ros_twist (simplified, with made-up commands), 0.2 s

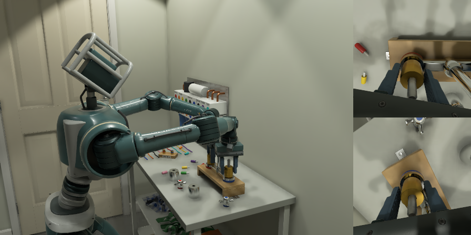R 559 -93 896, 0 -1 -100, -96 27 0, 44. L 559 67 896, -1 0 -100, -21 -98 0, 44. Base. Camera -88 -1172 1444, 35 91 -24, 93 -37 -3

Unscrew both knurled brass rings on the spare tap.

right_twist: {linear: {x: 0.000, y: 0.000, z: 0.000}, angular: {x: 0.00, y: 0.00, z: 0.00}}
right_gripper: {position: 0.044}
left_twist: {linear: {x: 0.000, y: 0.002, z: -0.001}, angular: {x: 0.00, y: 0.00, z: -0.03}}
left_gripper: {position: 0.044}
cmd_vel: {linear: {x: 0.000, y: 0.000}, angular: {z: 0.00}}
